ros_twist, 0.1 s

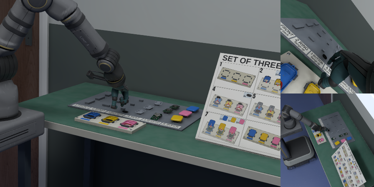R 391 -254 32, -1 1 -100, 100 -4 -1, 18, tips 14 17 91, 14 60 92, 6 37 63. Base. Camera -993 -1041 503, 86 44 -25, 47 -88 6

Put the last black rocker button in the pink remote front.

twist: {linear: {x: 0.122, y: 0.013, z: -0.041}, angular: {x: -0.01, y: -0.02, z: -0.25}}
gripper: {position: 0.011}
thumb: {thumb_x: 0.007, thumb_y: 0.046, thumb_z: -0.014}
index: {index_x: 0.011, index_y: -0.054, index_z: -0.021}
middle: {middle_x: 0.000, middle_y: 0.000, middle_z: -0.022}
cmd_vel: {linear: {x: 0.000, y: 0.000}, angular: {z: 0.00}}
